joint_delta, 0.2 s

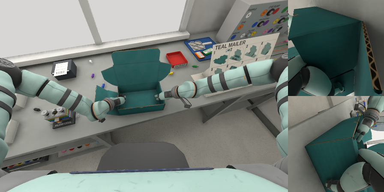R joints 79 54 -115 105 -41 -6 84, 435 -111 26, 45 11 -88, -13 99 5, 10, tips 13 31 104, 17 54 104, 3 53 105. L joints 78 48 -124 116 -10 -63 76, 441 132 34, 78 17 -61, -18 98 5, 0, tips 10 -33 103, 17 -42 105, 4 -42 104. Torso joints 321. Base. Head -1 55. Camera 90 -2 597, 53 -1 -85, -3 -100 0

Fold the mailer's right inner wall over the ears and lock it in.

R518492482502513497503490t505537478i499480491m501487494 L500498499495498504500500t509463476i498525484m500510494 B500500500
